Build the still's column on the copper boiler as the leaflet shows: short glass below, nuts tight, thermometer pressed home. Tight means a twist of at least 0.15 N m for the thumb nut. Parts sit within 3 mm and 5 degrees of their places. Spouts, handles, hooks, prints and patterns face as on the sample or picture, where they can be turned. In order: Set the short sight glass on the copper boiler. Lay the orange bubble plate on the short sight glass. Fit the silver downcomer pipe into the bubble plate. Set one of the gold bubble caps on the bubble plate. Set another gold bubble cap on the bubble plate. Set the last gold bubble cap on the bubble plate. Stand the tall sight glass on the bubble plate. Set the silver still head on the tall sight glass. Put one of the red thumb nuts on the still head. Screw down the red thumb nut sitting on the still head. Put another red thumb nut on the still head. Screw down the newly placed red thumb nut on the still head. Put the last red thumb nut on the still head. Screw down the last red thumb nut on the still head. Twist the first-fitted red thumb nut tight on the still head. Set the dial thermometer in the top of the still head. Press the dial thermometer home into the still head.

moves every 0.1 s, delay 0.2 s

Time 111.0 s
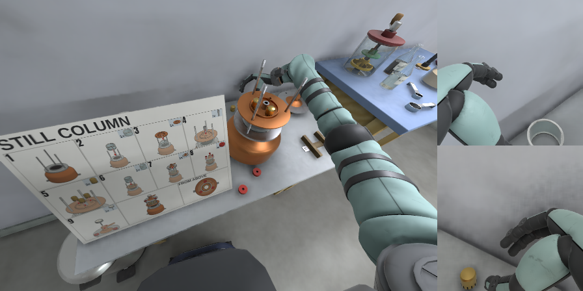C556 R537594380445579472454500589035t512516604i520563605m506563605e586566300 L414529307556582509516500401081t513524594i518397595m504396597e372522214 E486537

R501498499
hold
R501498498
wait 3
R496504497
R491510494
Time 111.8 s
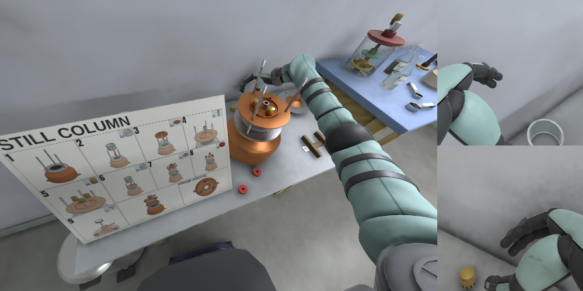C556 R537594380445579472454500589035t512516604i520563605m506563605e586566300 L414529307556582509516500401081t513524594i518397595m504396597e372522214 E486537

R487517492
R485521490
R485520490
R487517492
R490513493
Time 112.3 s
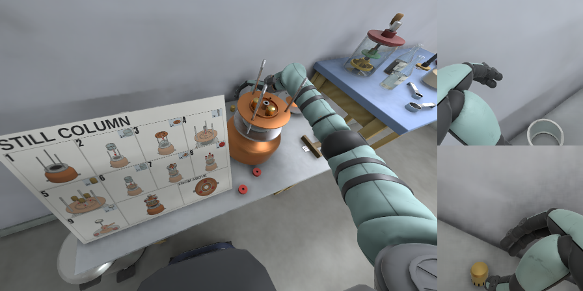C556 R531601377445579472454500589035t512516604i520563605m506563605e586571299 L414529307556582509516500401081t513524594i518397595m504396597e372522214 E486537

R494508495
R497504497
hold
hold
Rt500503500i500497500m500497500
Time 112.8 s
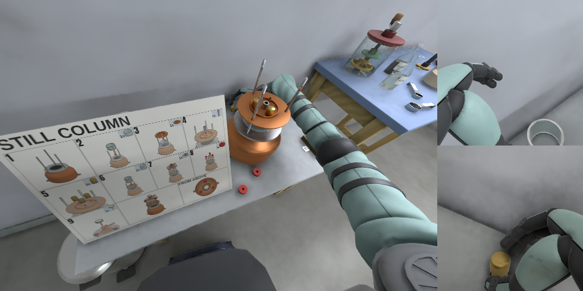C556 R527608375445579472454500589035t512516604i520563605m506563605e585576297 L414529307556582509516500401081t513524594i518397595m504396597e372522214 E486537

Rt500508500i500492500m500492500
Rt500512500i500488500m500488500
Rt500511500i500488500m500488500
Rt500501500i499499500m499499500
Rt501505498i499499499m499499498
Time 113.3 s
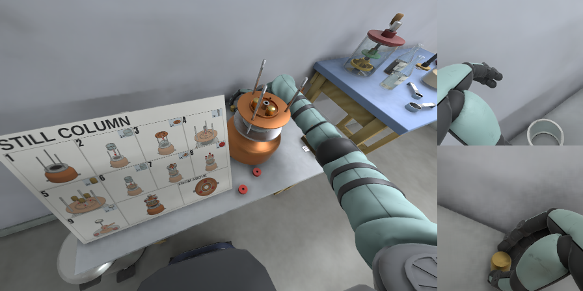C556 R526608375445579472454500589018t512524604i520554606m506554606e585576297 L414529307556582509516500401081t513524594i518397595m504396597e372522214 E486537

Rt501511496i499497498m499497497
Rt501512496i499495498m500495498
Rt501512497i499493498m500494498
Rt501511497
hold
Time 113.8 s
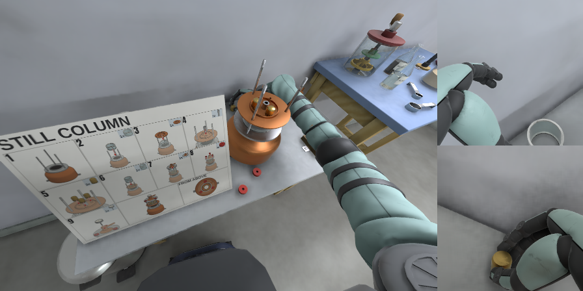C556 R526608375445579472454500589015t513526604i520554605m505553605e585576297 L414529307556582509516500401081t513524594i518397595m504396597e372522214 E486537

hold
R501489498
R503478497
R508465494500499500500
R514455489500498500500
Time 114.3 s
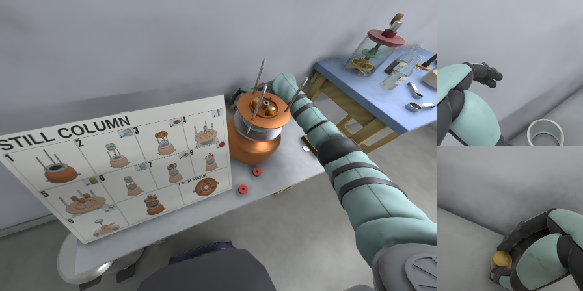C556 R527605374445579472454500589015t513526604i520554605m505553605e586575297 L414529307556582509516500401081t513524594i518397595m504396597e372522214 E486537

R520447484500497500500
R523442481500496500500
R522440477500495500500
R521441473499494500500
R518447465499493500500e524472489
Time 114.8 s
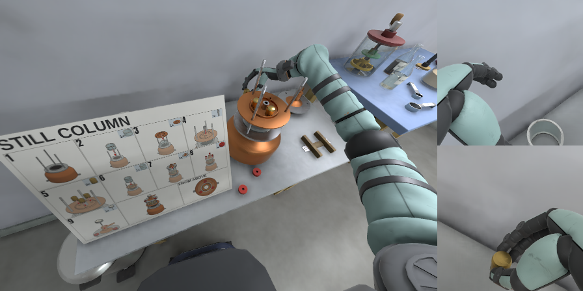C556 R536579367447579470450500586015t513526604i520554605m505553605e597565295 L414529307556582509516500401081t513524594i518397595m504396597e372522214 E486537

R514454457500493501500
R509469451499493501500
R505484451499494500500
R502496462499495500500
R501502476
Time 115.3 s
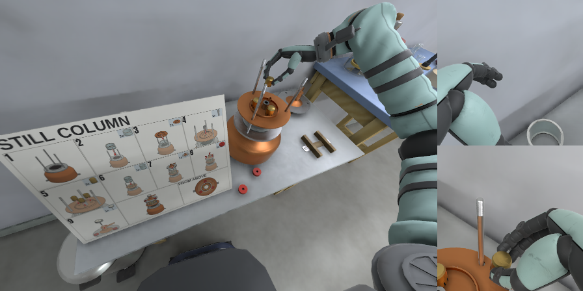C556 R543556345451579464440500580015t513526604i520554605m505553605e613551286 L414528307556582509516500401081t513524594i518397595m504396597e372522214 E486537

R500503489499498501500
hold
hold
Rt500511497
hold
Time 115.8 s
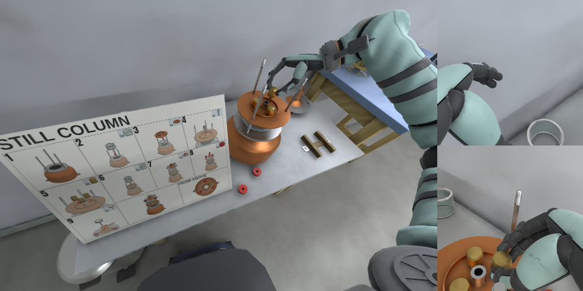C556 R543557336452579461437500578015t513526604i520554605m505553605e619550279 L414529307556582509516500401081t513524594i518397595m504396597e372522214 E486537

R500500498502500499500
R500502498503500497500
R500502498503500497500
R500502498503500498500
R500503498503500499500
